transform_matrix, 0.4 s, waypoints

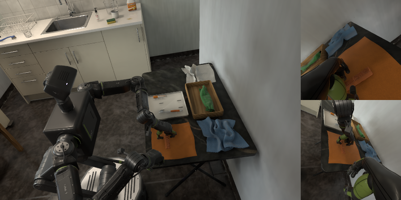R 429 -227 119, 0 0 -100, 58 81 0, 28, tips 15 25 125, 24 68 126, 6 68 125, -10 40 66, -21 39 59. L 496 6 18, 0 0 -100, -100 -4 0, 22, tips 16 -21 107, 17 -72 108, 6 -44 74, -10 -40 66, -22 -39 60. Base. Camera 546 -771 1029, -10 74 -66, 99 0 -15
right matrix: -0.815 0.580 0.004 0.429 0.580 0.815 -0.003 -0.227 -0.005 0.000 -1.000 0.119; gripper: 0.028; thumb: 0.015 0.025 0.125; index: 0.024 0.068 0.126; middle: 0.006 0.068 0.125; ring: -0.010 0.040 0.066; little: -0.021 0.039 0.059
left matrix: 0.040 -0.999 0.004 0.496 -0.999 -0.040 0.002 0.006 -0.002 -0.004 -1.000 0.018; gripper: 0.022; thumb: 0.016 -0.021 0.107; index: 0.017 -0.072 0.108; middle: 0.006 -0.044 0.074; ring: -0.010 -0.040 0.066; little: -0.022 -0.039 0.060
base: 0.000 0.000 0.000

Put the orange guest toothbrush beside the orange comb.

right matrix: -0.815 0.580 0.004 0.429 0.580 0.815 -0.003 -0.228 -0.005 0.000 -1.000 0.119; middle: 0.006 0.068 0.126; ring: -0.010 0.041 0.065
left matrix: -0.111 -0.994 0.002 0.499 -0.994 0.111 0.003 0.017 -0.004 -0.002 -1.000 0.036; gripper: 0.016; thumb: 0.017 -0.025 0.106; index: 0.017 -0.069 0.107; ring: -0.010 -0.041 0.066; little: -0.021 -0.039 0.060
